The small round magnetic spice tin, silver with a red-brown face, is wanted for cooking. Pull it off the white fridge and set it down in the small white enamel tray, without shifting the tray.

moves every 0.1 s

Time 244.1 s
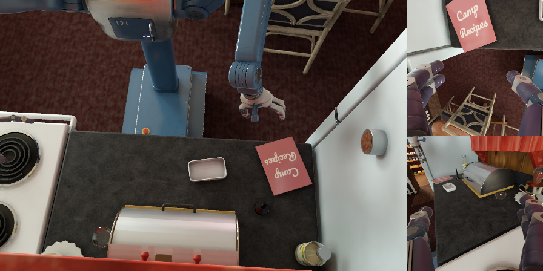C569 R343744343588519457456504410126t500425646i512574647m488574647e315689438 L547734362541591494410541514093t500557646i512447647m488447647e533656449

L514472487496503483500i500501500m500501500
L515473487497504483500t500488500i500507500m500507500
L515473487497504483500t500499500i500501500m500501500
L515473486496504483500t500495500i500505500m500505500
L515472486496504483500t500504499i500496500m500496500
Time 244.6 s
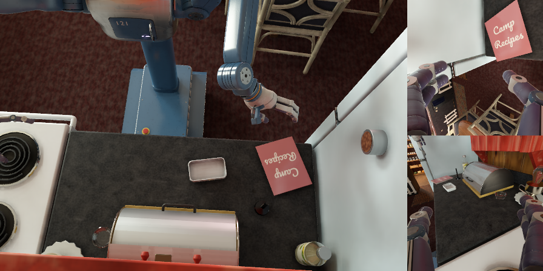C569 R343744343588519457456504410126t500425646i512574647m488574647e315689438 L555718353567573484429568517083t500551646i512451647m488451647e522651445

L514473487496504483500
L514473486496504482500
L515472486496504482500
L515473487496504483500
L515473487496504483500
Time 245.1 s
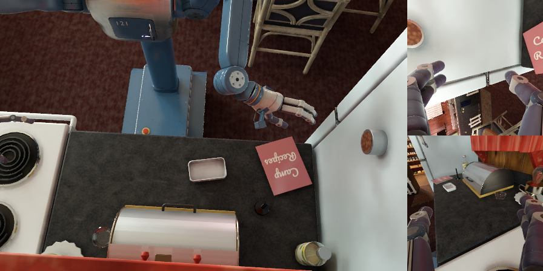C569 R343744343588519457456504410126t500425646i512574647m488574647e315689438 L563703343585547474456588516090t500554645i512447647m488447647e518651442

L515473487496504483500
L516473486496504482500
L516474487496504482500
L517473486496504482500
L517474486496503483500
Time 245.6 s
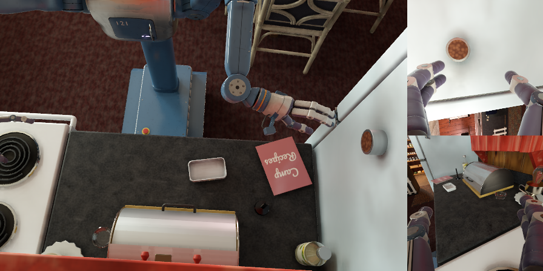C569 R343744343588519457456504410126t500425646i512574647m488574647e315689438 L571688334593515465488599511090t500554645i512447647m488447647e519653438

L521480487497503487500
L526487489498502491500
L526493492499501495500
L521498495
L512499499
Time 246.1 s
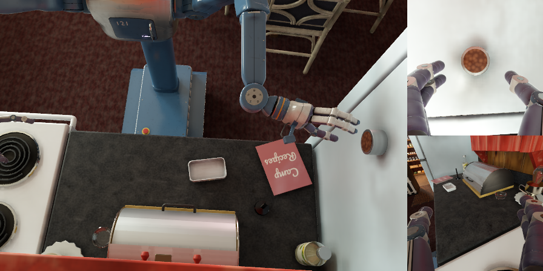C569 R344744343588519457456504410126t500425646i512574647m488574647e315689438 L583683327593504463499600509090t500554645i512447647m488447647e525658433

L505499503499500499500
hold
L501499504500500500500
hold
hold
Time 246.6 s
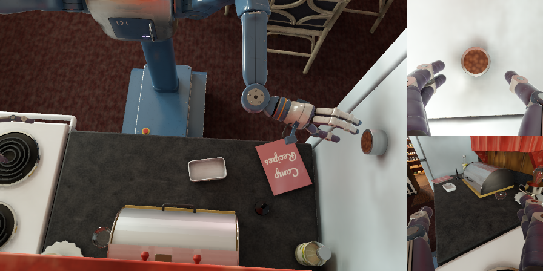C569 R343744343588519457456504410126t500425646i512574647m488574647e315689438 L583683327593503462500600509090t500554645i512447647m488447647e525659433

hold
L501499505
L501498506
hold
L502499505
hold
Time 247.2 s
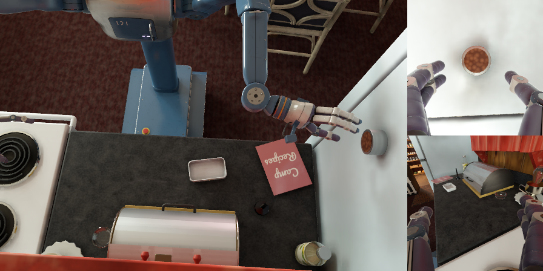C569 R343744343588519457456504410126t500425646i512574647m488574647e315689438 L583682327593503462500600509090t500554645i512447647m488447647e526659433

hold
L510501501t500497500i500503500m500503500
L519501499t500493500i500502500m500502500
L523502498t500497500i500503500m500503500
L523502498t500496500
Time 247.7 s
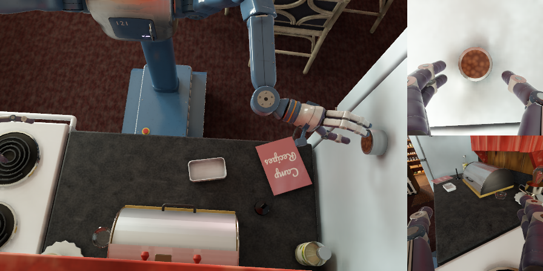C569 R343744343588519457456504410126t500425646i512574647m488574647e315689438 L591684325593503462500600509083t500550645i512449647m488449647e528662431

L518501499t500494500i500504500m500504500
L514499500t500491500i500506500m500506500
L512499501t500503500i500499500m500499500
L512499501i500498500m500498500
L512500501
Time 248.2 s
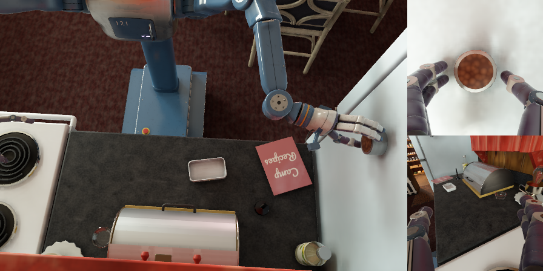C569 R343744343588519457456504410126t500425646i512574647m488574647e315689438 L598684322593503462500600509081t500549645i512451647m488451647e531665429

L510501501
L506500503
hold
hold
hold
hold
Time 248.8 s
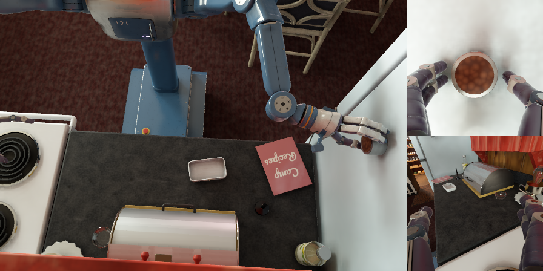C569 R343744343588519457456504410126t500425646i512574647m488574647e315689438 L599684322593503462500600509083t500550645i512451647m488451647e531667428

hold
L501499504
L501499504
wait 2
Lt500493500i500505500m500505500
hold
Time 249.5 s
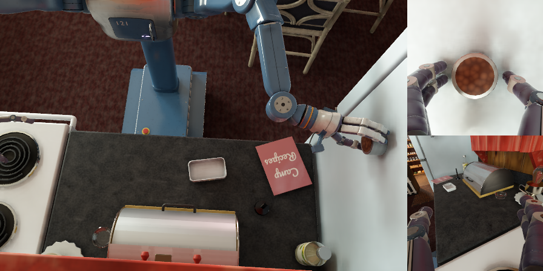C569 R343744343588519457456504410126t500425646i512574647m488574647e315689438 L599684321592503462500600509081t500550645i512451647m488451647e531667427

hold
Lt500498500i500505500m500505500
Li500505500m500505500
Lt500498500i500505500m500505500
Lt500495500i500505500m500505500
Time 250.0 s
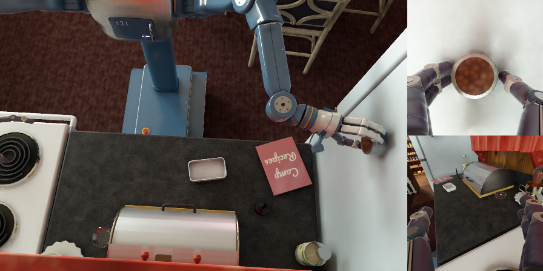C569 R343744343588519457456504410126t500425646i512574647m488574647e315689438 L599684321592503462500600509068t500544645i512459647m488459647e531667427

Li500505500m500505500
Lt500495500i500505500m500505500
Lt500495500i500505500m500505500
Lt500495500i500500499m500500499
Lt500491499i500507499m500507499
Lt500481496i500515497m500515497
Lt500474493i500522496m500522496
